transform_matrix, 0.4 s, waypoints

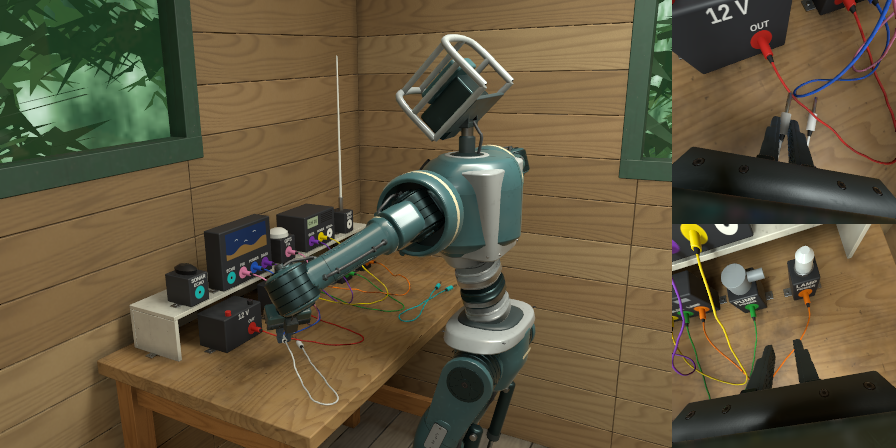R 444 -397 979, 50 1 -87, 0 -100 0, 27. L 434 214 867, 40 -30 -87, -59 -81 0, 12. Base. Camera -493 1345 1559, 53 -80 -26, -84 -55 -3
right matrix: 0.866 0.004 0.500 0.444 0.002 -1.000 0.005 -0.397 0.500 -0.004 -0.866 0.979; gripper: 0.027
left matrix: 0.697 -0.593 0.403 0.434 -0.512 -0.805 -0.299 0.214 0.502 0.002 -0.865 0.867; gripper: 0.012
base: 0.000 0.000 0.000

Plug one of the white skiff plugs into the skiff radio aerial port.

right matrix: 0.866 0.004 0.500 0.444 0.002 -1.000 0.005 -0.397 0.500 -0.004 -0.866 0.980
left matrix: 0.705 -0.534 0.467 0.432 -0.441 -0.846 -0.301 0.214 0.556 0.006 -0.831 1.014; gripper: 0.000
